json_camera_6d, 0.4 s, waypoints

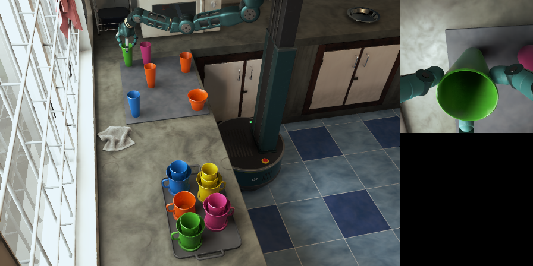R -426 -505 2295, -14 68 72, 92 36 -16, 57, tips 0 -36 152, 32 19 152, -32 19 152. Base. Camera 1375, 1 -72 -69
{"arm": {"position": [-0.426, -0.505, 2.295], "rotation": [0.370, -0.642, 0.671, 0.918, 0.362, -0.160], "gripper": 0.057, "thumb": [0.000, -0.036, 0.152], "index": [0.032, 0.019, 0.152], "middle": [-0.032, 0.019, 0.152]}, "base": [0.000, 0.000, 0.000]}

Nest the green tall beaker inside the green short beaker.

{"arm": {"position": [-0.384, -0.581, 2.210], "rotation": [0.411, -0.615, 0.673, 0.903, 0.374, -0.209], "gripper": 0.042, "thumb": [0.000, -0.029, 0.150], "index": [0.021, 0.012, 0.149], "middle": [-0.021, 0.012, 0.149]}, "base": [0.000, 0.000, 0.000]}
